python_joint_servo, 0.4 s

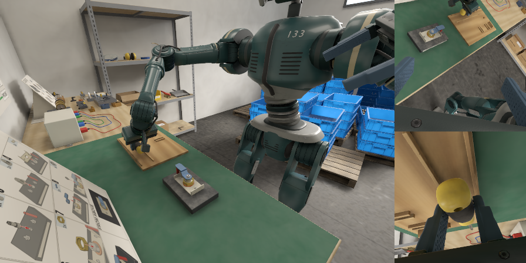R joints 90 27 -118 77 -106 92 -34, 522 -290 56, -2 -59 -80, 100 -3 0, 32. L joints 8 55 40 140 -61 92 13, 284 230 350, 34 -76 -55, -75 -57 34, 110. Torso joints 459. Base. Camera 716 337 388, -56 -72 -42, -78 63 -3
right.servo_j([1.566, 0.469, -2.064, 1.347, -1.846, 1.603, -0.601])
right.gripper.move(0.032)
left.servo_j([0.147, 0.965, 0.697, 2.443, -1.058, 1.602, 0.232])
left.gripper.move(0.110)
torso.move(0.459)
base.move(0.000, 0.000, 0.000)

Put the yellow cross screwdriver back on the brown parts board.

right.servo_j([1.521, 0.451, -2.075, 1.309, -1.866, 1.568, -0.595])
right.gripper.move(0.000)
left.servo_j([0.146, 0.963, 0.698, 2.443, -1.058, 1.603, 0.232])
